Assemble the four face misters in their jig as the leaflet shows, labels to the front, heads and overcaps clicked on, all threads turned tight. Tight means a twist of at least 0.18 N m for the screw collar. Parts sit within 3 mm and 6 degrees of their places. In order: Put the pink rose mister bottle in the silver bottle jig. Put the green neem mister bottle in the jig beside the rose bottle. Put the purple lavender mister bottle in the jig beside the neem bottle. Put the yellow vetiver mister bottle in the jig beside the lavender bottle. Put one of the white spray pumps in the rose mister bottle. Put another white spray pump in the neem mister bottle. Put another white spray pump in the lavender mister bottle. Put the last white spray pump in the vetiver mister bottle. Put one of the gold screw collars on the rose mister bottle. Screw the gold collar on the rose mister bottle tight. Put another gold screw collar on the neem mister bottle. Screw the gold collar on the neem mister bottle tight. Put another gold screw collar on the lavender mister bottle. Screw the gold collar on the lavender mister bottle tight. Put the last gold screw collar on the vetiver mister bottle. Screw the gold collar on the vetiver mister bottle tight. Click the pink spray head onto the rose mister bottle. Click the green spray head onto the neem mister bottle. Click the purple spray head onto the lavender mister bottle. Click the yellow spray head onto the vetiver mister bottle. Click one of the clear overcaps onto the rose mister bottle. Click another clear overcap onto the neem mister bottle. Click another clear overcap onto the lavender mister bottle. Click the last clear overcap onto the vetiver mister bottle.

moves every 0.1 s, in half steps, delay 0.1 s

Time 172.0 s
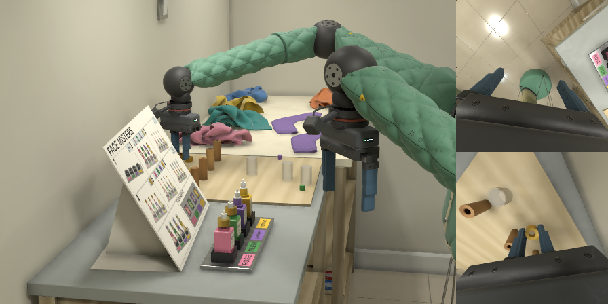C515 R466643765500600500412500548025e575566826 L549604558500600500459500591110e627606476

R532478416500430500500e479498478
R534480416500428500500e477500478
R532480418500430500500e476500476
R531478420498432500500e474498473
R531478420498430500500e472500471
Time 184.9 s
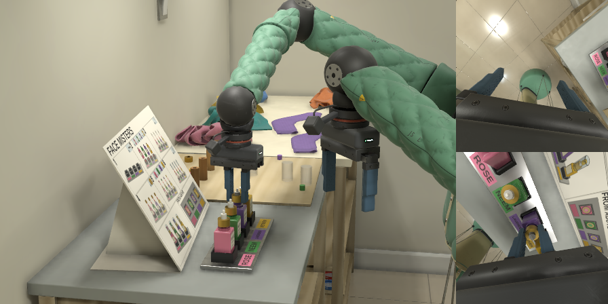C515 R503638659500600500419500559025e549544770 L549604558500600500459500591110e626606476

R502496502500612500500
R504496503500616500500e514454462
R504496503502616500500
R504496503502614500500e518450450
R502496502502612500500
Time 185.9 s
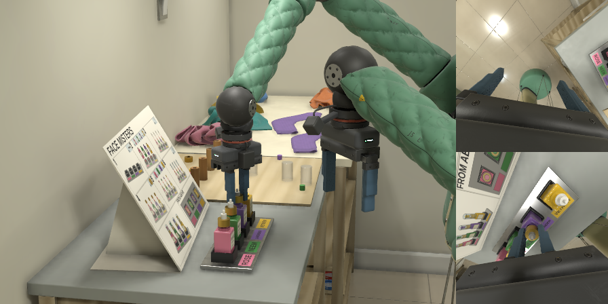C515 R503639659500600500589500545025e563516749 L549604558500600500459500591110e626606476

R504496503502614500500
R502496502502614500500e530460416
R502496502500604500500
R502496502500568500500
R502496502500526500500e501498470
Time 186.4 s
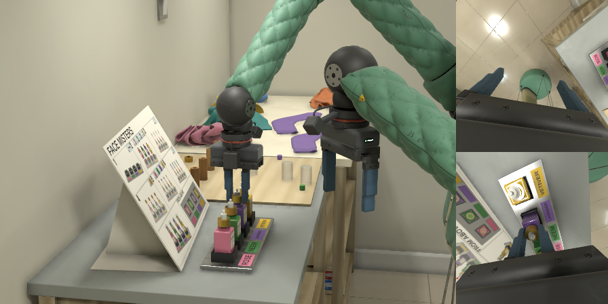C515 R503639659500600500591500458025e571505733 L549604558500600500459500591110e626606476

hold
hold
R502498502500500502510
R502496502500500502509
hold
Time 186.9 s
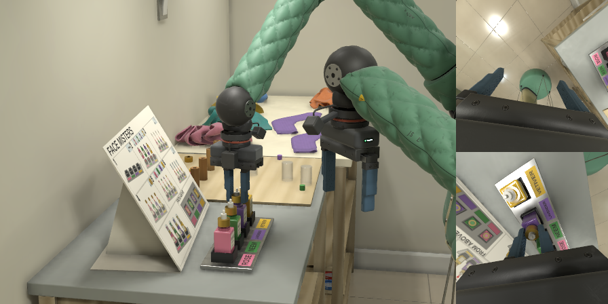C515 R503639659500600500590500456025e572504732 L549604558500600500459500591110e626605476

hold
R504498501
R504498501500472500500
R504498501500428500500e446556570
R501498504500398500500
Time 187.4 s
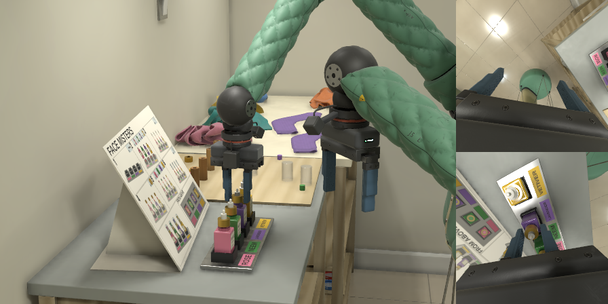C515 R503638658500600500598500479034e568508739 L550604557500600500459500591110e626605476

R499498506500390500500
R502498502500388500500e452566557
R504498499500386500500
R504496499500386500500e458566546
R502498500500390500500
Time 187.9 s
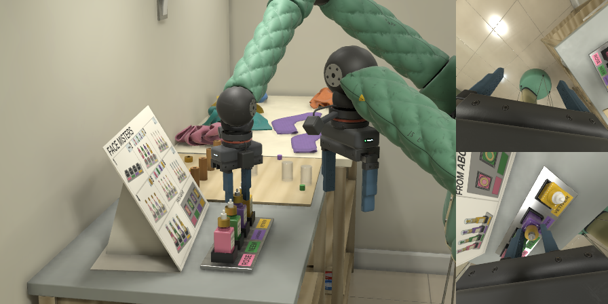C515 R503638659500600500570500571034e558524757 L549604558500600500459500591110e626606476

R502498502500388500500e464564537
R502498502500388500500e467562531
R502496502500388500500e469560527
R504498501500388498500e468562523
R504498501500386498500
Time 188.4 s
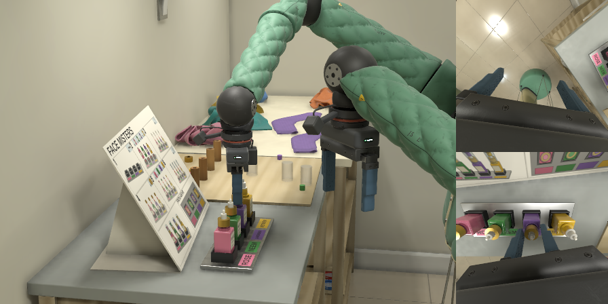C515 R503638659500600500476500597034e551538768 L549604558500600500459500591110e626606476

R502498500500388500500e473558518
R502498500500390500500e478552513
R502498500500388500500e478552511
R504498501500388500500e480552513
R502498502500388500500
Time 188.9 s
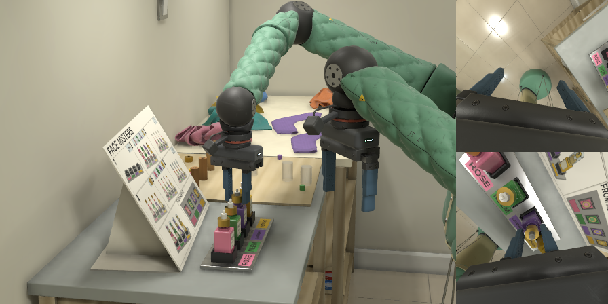C515 R503638659500600500405500532034e546551773 L549604558500600500459500591110e626606476

R502498502500388500500e481550507
R502498502500388500500e483544503
R504496501500388500500
R504498501500388500500e485544504
R502498500500388500500
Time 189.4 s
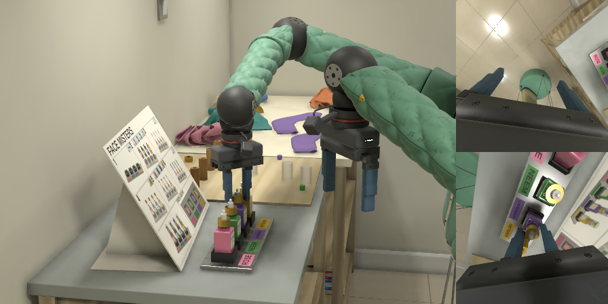C515 R503639659500600500423500436034e543561777 L549604558500600500459500591110e626606476

R502496502500388500500e486540500
R502498502500416500500
R502496500500460500500
R504498501
R504496501500500500466
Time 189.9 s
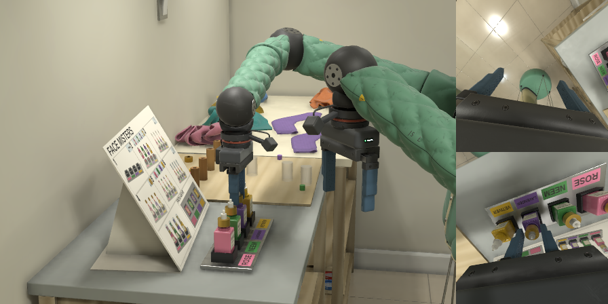C515 R503638659500600500471500404034e542567778 L549604558500600500459500591110e627605476

R502498502
hold
hold
hold
R502498502500528500500e499494492
R502498502500572502500
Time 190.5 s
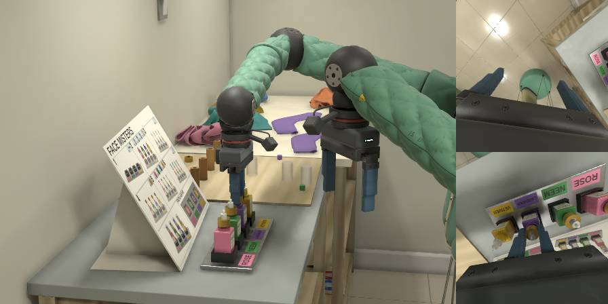C515 R503638659501600500469500405025e542566778 L549604558500600500459500591110e626606476

R502498502500604502500e505472485
R502498502500612500500
R502498502500614500500e505466481
R502498502500614500500
R502498502502612500500e506464477
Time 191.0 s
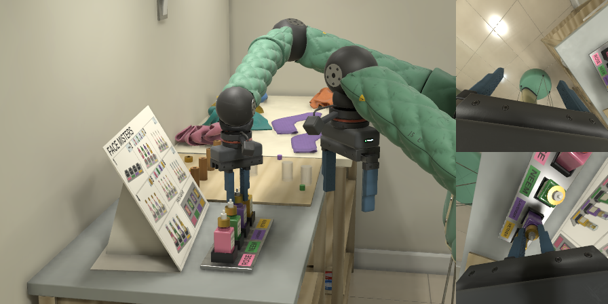C515 R503639659500600500405500468025e545557776 L549604558500600500459500591110e626606476

R502498502502612500500
R504498503502614500500e508460475
R504498503500614502500
R504498503500612502500e511458471
R502498502500612500500e512456465
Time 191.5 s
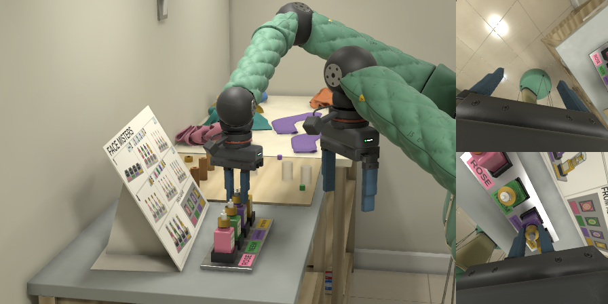C515 R503639659500600500422500563025e548546772 L549604558500600500459500591110e626606476

R502498502500616500500
R502498502502612500500e510458461
R504498503502612500500e513454458
R504498503500614500500e516452454
R504498503500612500500
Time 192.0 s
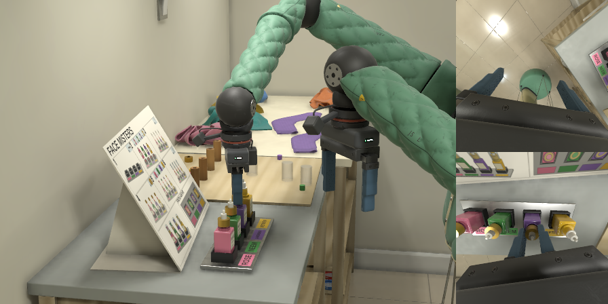C515 R503639659500600500514500599025e553532764 L549604558500600500459500591110e626606476

R502498502502614500500e519452446
R502496502502612500500
R502496502502612500500e524450437
R502496502500614500500
R502496502502616500500e528450428
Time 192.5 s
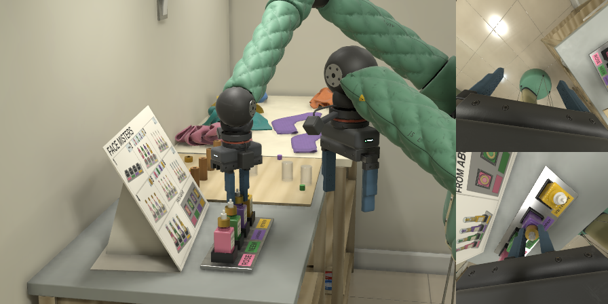C515 R503639659500600500592500539025e561518751 L549604558500600500459500591110e626606476

R504496503502612500500
R504498501502612502500e532456418
R504496503500584502500
R502496502500542500500
hold
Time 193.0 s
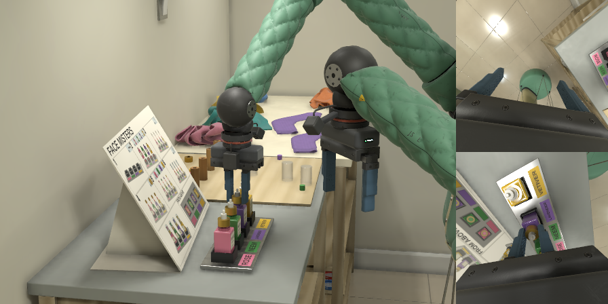C515 R503639659500600500589500454025e569508738 L549604558500600500459500591110e626606476

hold
hold
hold
R502496500500500502510
R502496500500500502509
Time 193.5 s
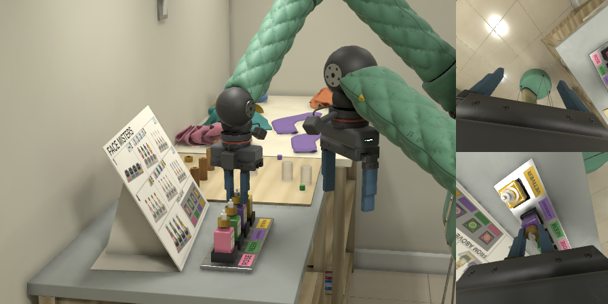C515 R503639659501600500588500453025e569508738 L549604558500600500459500591110e626606476

hold
hold
R504498503500484500500e484514499
R504498503500440500500
R502498502500402500500e455552553
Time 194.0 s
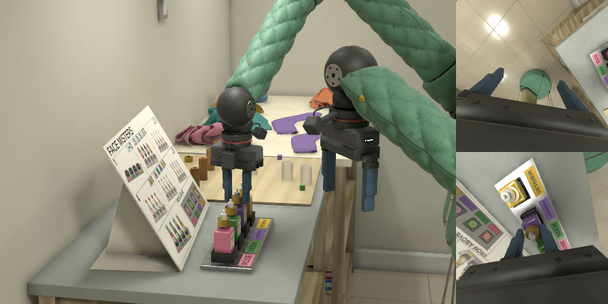C515 R503639659500600500592500461034e567509741 L549604558500600500459500591110e626605476

R501498504500386500500
R502498502500386500500e455564553
R502498500500386500500
R502496498500386500500e458566544
R502496500500384500500
